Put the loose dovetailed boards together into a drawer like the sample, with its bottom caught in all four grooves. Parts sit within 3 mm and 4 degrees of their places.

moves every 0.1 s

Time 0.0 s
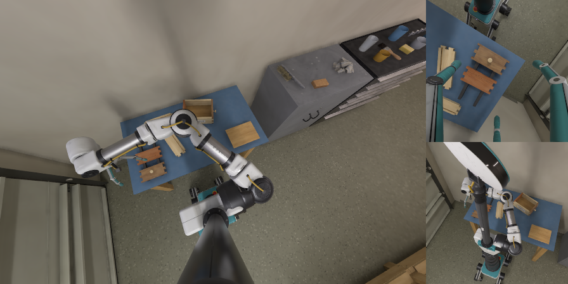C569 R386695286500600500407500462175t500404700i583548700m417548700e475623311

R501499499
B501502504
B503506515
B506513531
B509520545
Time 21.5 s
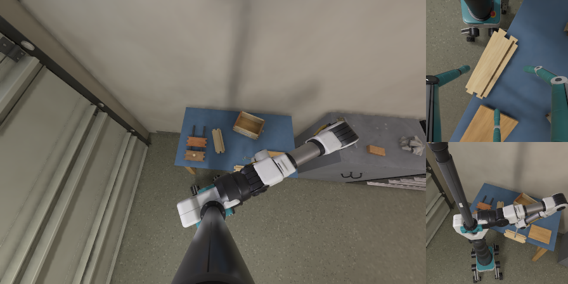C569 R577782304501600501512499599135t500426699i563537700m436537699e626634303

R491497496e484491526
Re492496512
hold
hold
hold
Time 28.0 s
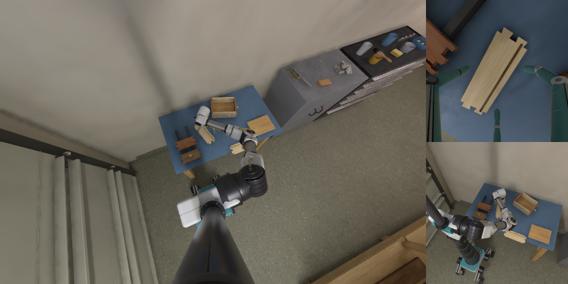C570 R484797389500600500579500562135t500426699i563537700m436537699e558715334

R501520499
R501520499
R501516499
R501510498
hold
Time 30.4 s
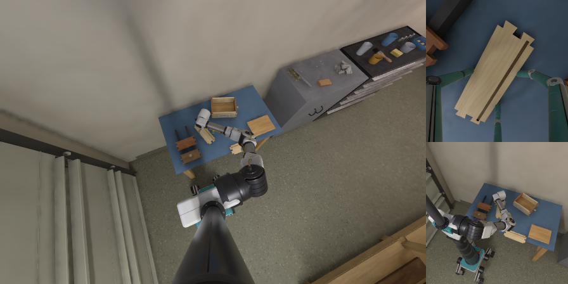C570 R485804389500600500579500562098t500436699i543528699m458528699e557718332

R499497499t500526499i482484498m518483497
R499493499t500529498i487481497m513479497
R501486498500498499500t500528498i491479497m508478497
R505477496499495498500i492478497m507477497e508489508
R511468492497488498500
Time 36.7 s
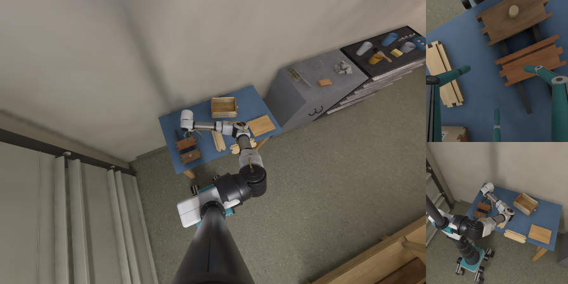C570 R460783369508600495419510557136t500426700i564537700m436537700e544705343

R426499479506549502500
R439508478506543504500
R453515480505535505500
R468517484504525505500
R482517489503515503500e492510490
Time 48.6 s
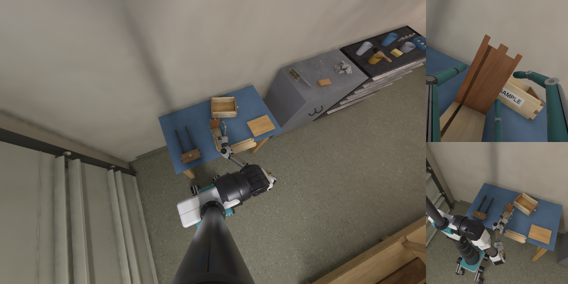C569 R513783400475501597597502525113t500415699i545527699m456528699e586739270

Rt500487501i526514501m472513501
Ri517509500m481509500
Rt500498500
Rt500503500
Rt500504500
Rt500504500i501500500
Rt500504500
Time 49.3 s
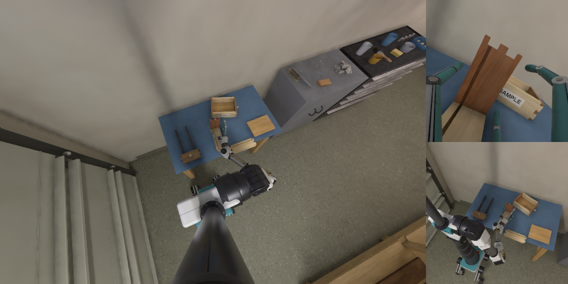C569 R513783400475501597597502525151t500410700i568539700m432539700e586739270

Rt500504500
Rt500504500
Rt500504500
Rt500504500
Rt500504500
Rt500503500
Rt500503500
hold
R500499497
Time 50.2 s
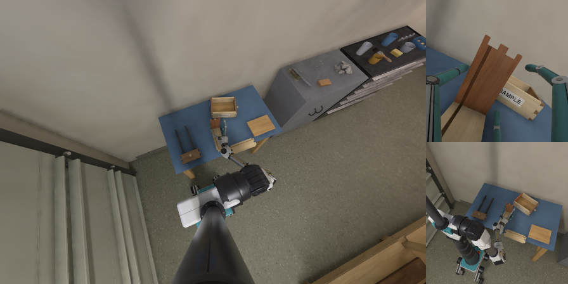C569 R513783400475501597597502525144t500421700i568539700m432539700e586739270

R501499493
R502498487
R504498480500499499500
R504495473499495499500
R503492467497489497500
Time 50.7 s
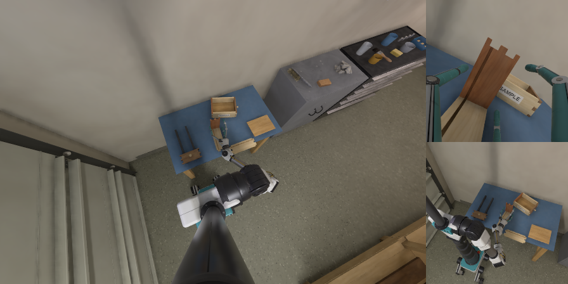C569 R514783393473502596596501527144t500421700i568539700m432539700e590738267

R498487466495481496500t500505500i496498500m504498500e552464503
R493481468492471493500t500508501i490494501m510495501e564449520
R485477471490463490500t500501500i499500500m501500500e568435539
R479474474490455487500t500505500i495497500m505497500e563426552
R476474476491454486500t500499499i503501499m497501499e547432553
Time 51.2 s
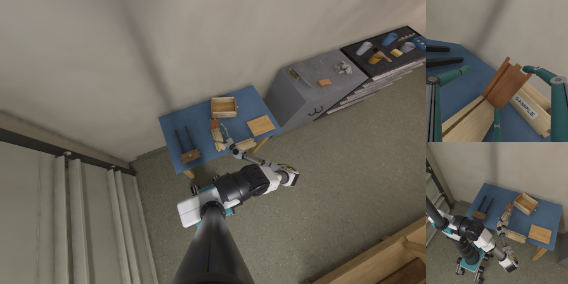C569 R507776381435517574575496566129t500429700i561535700m439535700e612718275

R475478478493458485500e527456533
R476482480495463485500e509484510
R473482479497464485500t500499500i501501500e501495510
R466480476499461481500e496494526
R458480471501458477500e490492544
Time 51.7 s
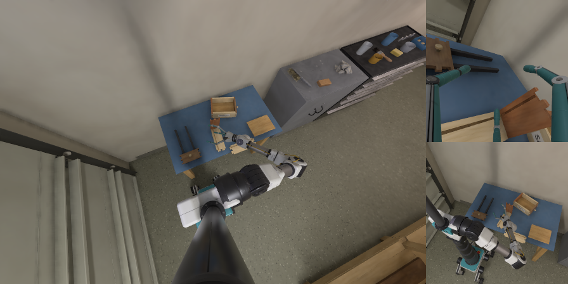C569 R494770369412537531528489595135t500426699i564537699m436537699e618706287

R452484467504457472500e480496553
R448490462506459467500e467508555
R445497458508464462500e451523554
R442503456509471457500e430536554
R439510456510480453500
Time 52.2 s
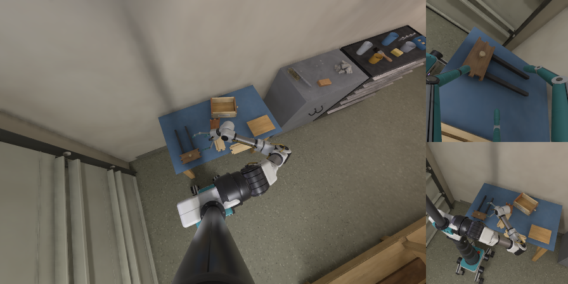C570 R473771350434575493470482594135t500426699i564537699m436537699e603712307

R439516457510488451500
R442523460509496452500
R449526465507501456500
R460528472505504463500
R471526479504505472500
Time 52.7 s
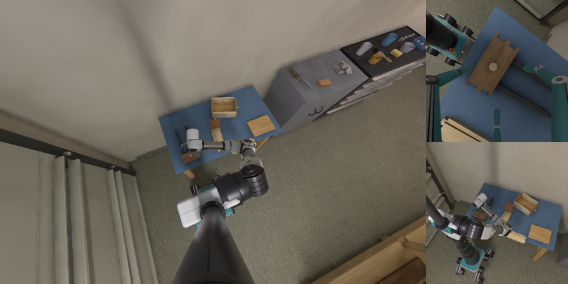C570 R457784336489599498459497591135t500426699i564537699m436537699e558728322

R483522487502504483500
R492516492501503491500
R498510496
hold
hold
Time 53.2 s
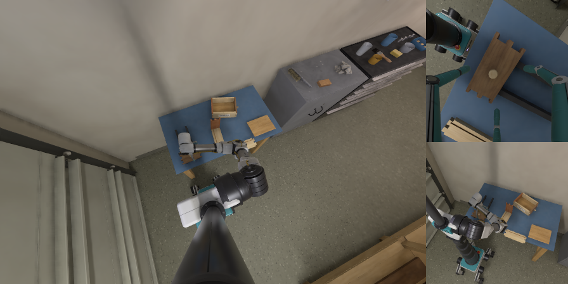C570 R455789334500600500462500592135t500426699i564537699m436537699e545729322

hold
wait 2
R499503499
R499508499
R499516499
R499521498
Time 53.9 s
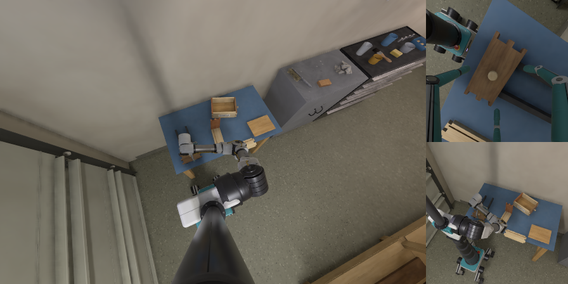C570 R455793334500600500462500592135t500426699i564537699m436537699e545730321

R499521498
R499517499
hold
hold
R500501499
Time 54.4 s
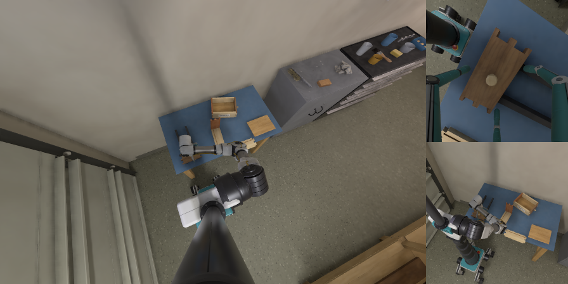C570 R455798334500600500462500592135t500426699i564537699m436537699e545731320

hold
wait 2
Rt500506500i495498500m505497500
hold
Rt500506500i496497500m505497500
Rt500506500i496497500m505497500
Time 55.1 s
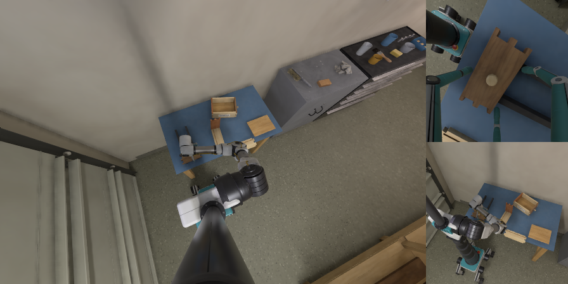C570 R455798334500600500462500592124t500432699i560535699m441534699e545731320

Rt500506500i496497500m505497500
Rt500501500i495497500m505497500
Ri495497500m505497500
Ri495497500m505497500
Ri495497500m505497500
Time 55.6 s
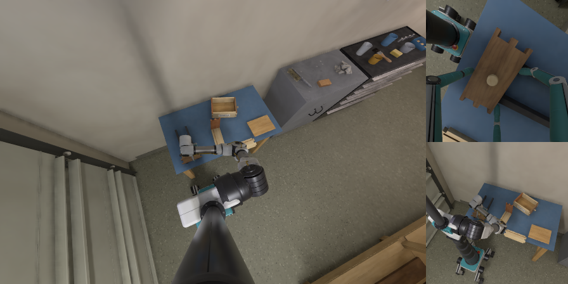C570 R455798334500600500462500592111t500435699i553530699m448530699e545731320

Ri495497500m500500501
Ri495497500m499500500
hold
Ri496497500
Rt500512501i488492500m513493500
Rt500524500i475484497m527484498
Rt500533497i466478493m535478494
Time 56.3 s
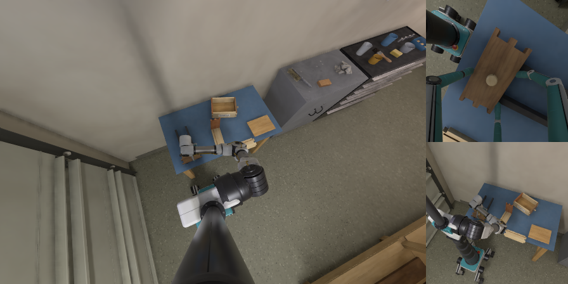C570 R455798334500600500462500592096t500436700i540528699m459528699e545731320

R499497499t500534497i474477494m524479495
R499494499t500533497i486476495m512478496
R499487499501498502500t500531498i497474497m502477498
R499480500503495504500i499473497m500476498
R500473502507490508500i500473497m499476498e519492509
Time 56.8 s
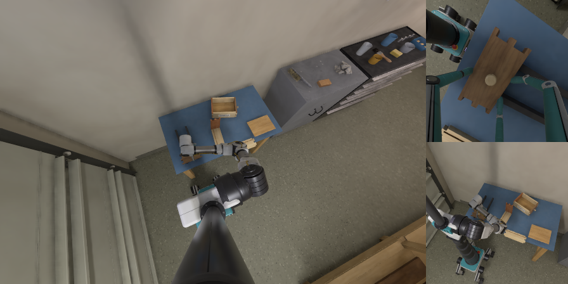C570 R455795334499600501460499592081t500434699i527524698m472524698e546731320

R499467504511484512500i501474497m498477498
R500464506516478516500i502474497m496478498
R501462508522472519500i503474497m495478498
R503463510528468520500i504474498m493477499
R505464511532466519500
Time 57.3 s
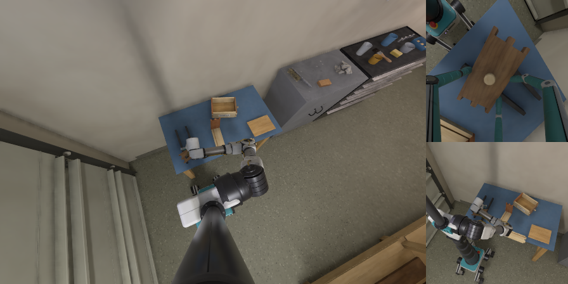C570 R454782339474594520438468572081t500432698i528522698m471522698e562726323

R508465510536466517500
R511466510539467514500
R515467509543470510500e561478487
R519469509545473506500
R524474507547476501500
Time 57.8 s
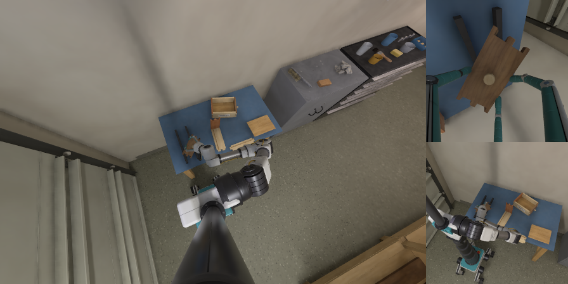C570 R456767346444568547428432512081t500431698i527521698m470521699e586718319

R530478506549479497500
R537485503550483493500e544480478
R545491501551488490500e539481479
R554500497549494487500e533484479
R562509493546500486500e527490478
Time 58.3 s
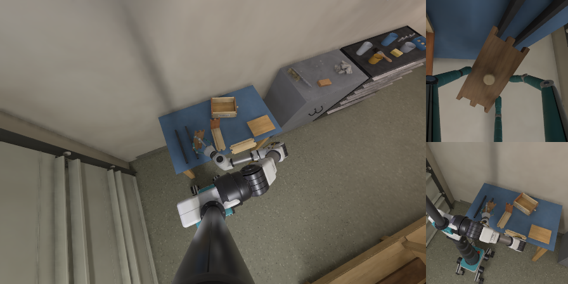C570 R471759350436534569425453454081t500431698i528521698m471521699e602711311

R569516487541508486500e519499475
R574522482535515487500
R573526479528520489500
R568529478522524490500
R558529480515524493500
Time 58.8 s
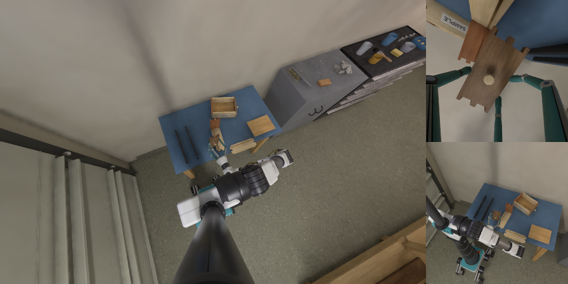C569 R501767346455507589411492456081t500431698i528521698m471521699e606715300

R545526483510521495500
R531521488506516497500
R517516493
R507510496501505499500
R502505498
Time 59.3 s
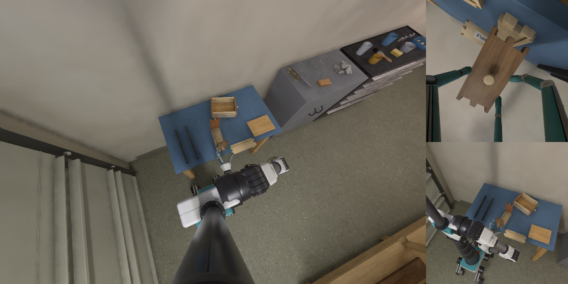C569 R515775342474500596404499474081t500431698i528521698m471521699e603723292

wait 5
R499499500
hold
hold
R498501499
R498504498501499499500
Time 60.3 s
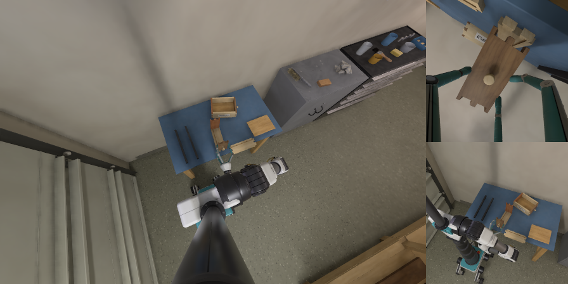C569 R515776342475500597403499475081t500431698i528521698m471521699e602723291

R497506498
R497506498501498499500
hold
hold
hold
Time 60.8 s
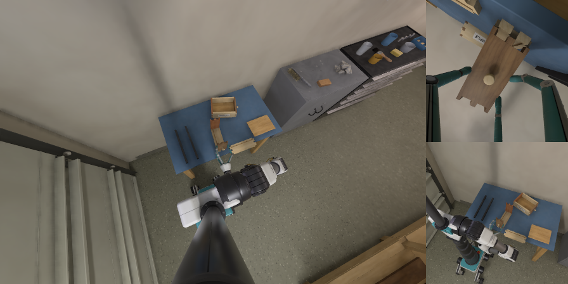C569 R514778342473499596404500473081t500431698i528521698m471521699e601724291

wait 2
R499500499499500499500
hold
R499501499
R499502499
R499503499
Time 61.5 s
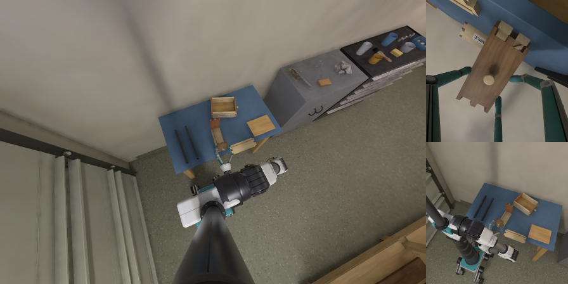C569 R514779342473500596404501473081t500431698i528521698m471521699e601724291

R499504499e498501503
R499505499
R499505500
R500505499
R500505499
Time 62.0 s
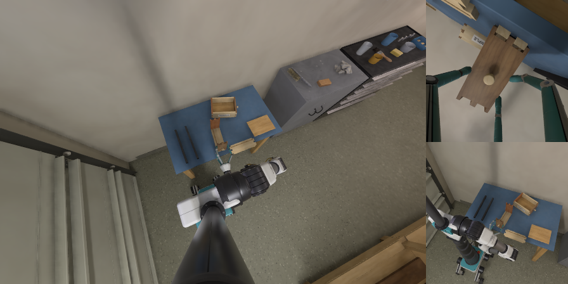C569 R514781342473500596404501473081t500431698i528521698m471521699e600725292

R499505499
R499504499
hold
hold
hold
R499499500
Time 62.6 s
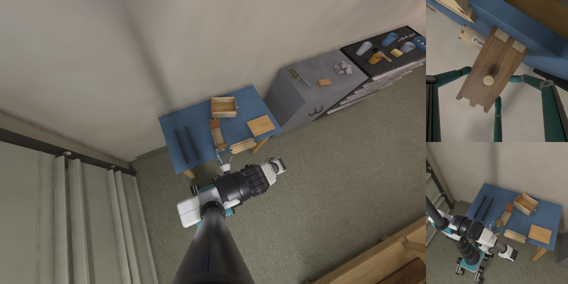C569 R514782342473500596404501473081t500431698i527521698m470521699e599726291

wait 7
Rt500526500i502484498m497487498
Rt500508501i501495500m499496500
Rt500499500i501500500m499500500
Rt500499500i502500500m498500500
Rt500499500i503500500m497501500
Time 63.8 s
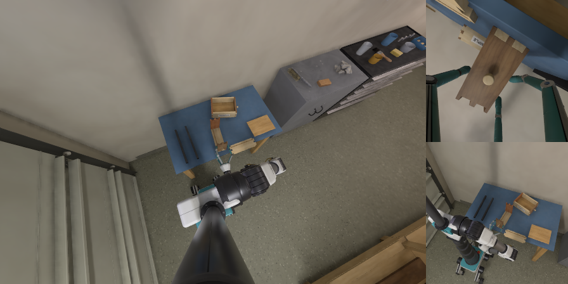C569 R514782342473500596404501473085t500428698i527523698m469522699e600726291

Rt500499500i503501500m497501500
Rt500496500i509503500m491503500
Rt500492501i523508501m482507501
Rt500489501i528511501m475512501
Rt500487501i526512500m476512500
